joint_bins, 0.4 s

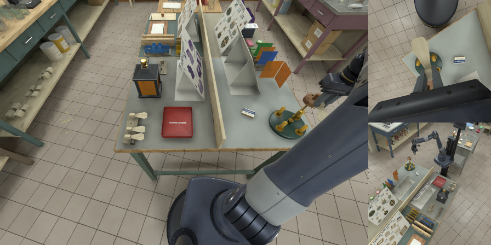R joints 32 33 67 0 80 150, 486 -266 1143, 1 0 -100, 4 100 0, 15. Torso joints 578. Base. Camera 9 170 1590, 53 11 -84, 21 -98 0

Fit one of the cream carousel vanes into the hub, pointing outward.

128 131 122 128 131 128 0 128 128 127 128
